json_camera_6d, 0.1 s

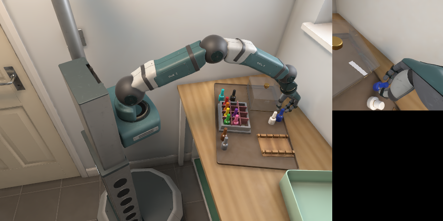R 559 -9 1155, -18 71 68, 97 3 23, 21, tips 15 28 124, 21 65 125, 4 63 125. Base. Camera 908, -2 -70 -71
{"arm": {"position": [0.559, -0.009, 1.155], "rotation": [-0.144, -0.702, 0.698, 0.973, 0.030, 0.231], "gripper": 0.021, "thumb": [0.015, 0.028, 0.124], "index": [0.021, 0.065, 0.125], "middle": [0.004, 0.063, 0.125]}, "base": [0.000, 0.000, 0.000]}

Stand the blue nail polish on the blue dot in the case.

{"arm": {"position": [0.559, -0.008, 1.157], "rotation": [-0.143, -0.701, 0.699, 0.973, 0.031, 0.230], "gripper": 0.015, "thumb": [0.015, 0.031, 0.124], "index": [0.021, 0.061, 0.126], "middle": [0.004, 0.058, 0.125]}, "base": [0.000, 0.000, 0.000]}
